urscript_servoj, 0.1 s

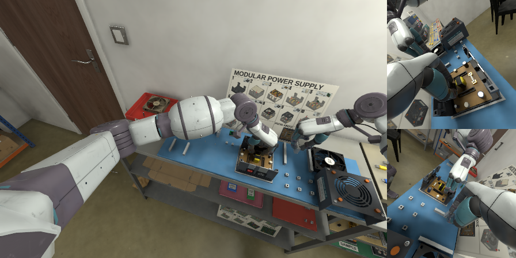R joints 56 55 -45 93 98 -76 -62, 644 -304 953, 0 1 -100, 8 100 1, 0, tips 22 45 153, 24 75 154, 9 56 78. L joints 66 21 -69 94 71 -63 -31, 612 -151 905, 7 -1 -100, 3 100 -1, 12, tips 21 -35 154, 23 -81 155, 9 -54 93. Torso joints 541. Base. Head 14 48. Camera 141 19 1517, 64 16 -75, 25 -97 0
servoj([0.9822, 0.9634, -0.7886, 1.6180, 1.7122, -1.3186, -1.0810]) # right
rq_move(255) # right
set_thumb([0.022, 0.045, 0.153]) # right
set_index([0.024, 0.075, 0.154]) # right
set_middle([0.009, 0.056, 0.078]) # right
servoj([1.1582, 0.3626, -1.1981, 1.6398, 1.2381, -1.0951, -0.5442]) # left
rq_move(229) # left
set_thumb([0.021, -0.035, 0.154]) # left
set_index([0.023, -0.081, 0.155]) # left
set_middle([0.009, -0.054, 0.093]) # left
set_torso([0.541])
set_base([0.000, 0.000, 0.0000])
set_head([0.2503, 0.8428])

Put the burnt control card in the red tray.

set_thumb([0.022, 0.053, 0.151]) # right
set_index([0.025, 0.066, 0.152]) # right
rq_move(255) # left
set_thumb([0.021, -0.037, 0.153]) # left
set_index([0.023, -0.079, 0.155]) # left
set_middle([0.009, -0.054, 0.092]) # left
set_base([0.000, 0.000, 0.0003])
